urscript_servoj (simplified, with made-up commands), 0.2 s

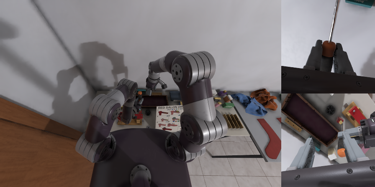R joints -16 13 27 95 0 45 -37, 426 -82 1145, 0 0 -100, -80 60 0, 60. L joints -26 51 46 107 -1 -98 8, 433 2 1006, 86 -44 -27, 42 90 -14, 27. Torso joints 858. Base. Head 0 56. Camera 14 0 1722, 56 0 -83, 0 -100 0
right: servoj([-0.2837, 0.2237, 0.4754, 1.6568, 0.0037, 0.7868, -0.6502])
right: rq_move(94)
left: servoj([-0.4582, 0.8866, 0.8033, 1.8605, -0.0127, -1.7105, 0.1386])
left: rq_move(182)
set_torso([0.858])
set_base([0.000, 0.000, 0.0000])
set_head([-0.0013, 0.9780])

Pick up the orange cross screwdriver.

right: servoj([-0.2834, 0.2248, 0.4751, 1.6557, 0.0046, 0.7871, -0.6511])
left: servoj([-0.4616, 0.9407, 0.8047, 1.7598, -0.1922, -1.7742, -0.0202])
left: rq_move(212)
